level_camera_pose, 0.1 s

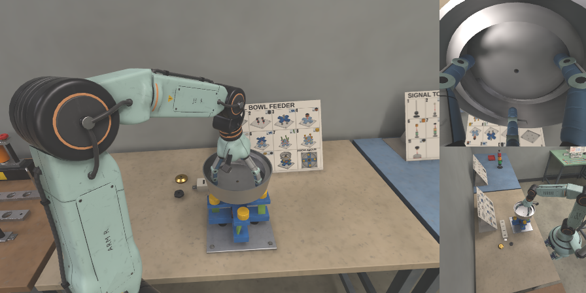R 33 486 603, 13 98 14, -72 -1 69, 130, tips 0 -71 148, 65 38 148, -64 36 148. Base. Camera 718, -3 54 84, 100 5 0
R508622401513598514428499569130t500500500i500500500m500500500 B500500500

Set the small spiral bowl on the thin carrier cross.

R508622401513598514427499568142t500479492i539518473m459519473
